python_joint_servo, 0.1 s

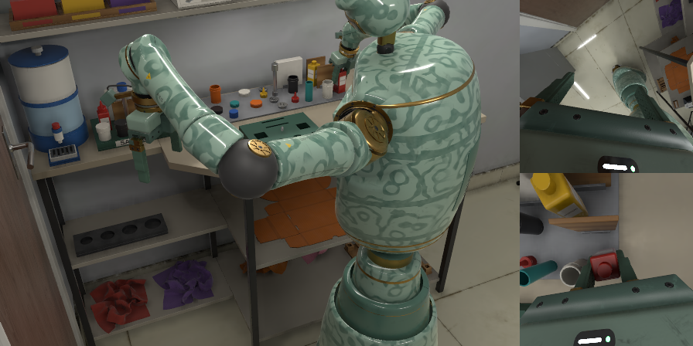R joints 72 102 -86 94 99 -61 -132, 347 -662 61, 25 -19 -95, -57 -82 1, 36. L joints 143 70 -111 101 162 -139 84, 412 410 324, 0 0 -100, 0 -100 0, 110. Torso joints 326. Base. Camera -135 1150 889, 34 -76 -56, -92 -39 -3
right.servo_j([1.249, 1.787, -1.503, 1.646, 1.736, -1.069, -2.303])
right.gripper.move(0.036)
left.servo_j([2.497, 1.222, -1.945, 1.760, 2.834, -2.429, 1.473])
left.gripper.move(0.110)
torso.move(0.326)
base.move(0.000, 0.000, 0.000)

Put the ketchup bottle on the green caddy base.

right.servo_j([1.248, 1.785, -1.504, 1.644, 1.736, -1.068, -2.304])
right.gripper.move(0.033)
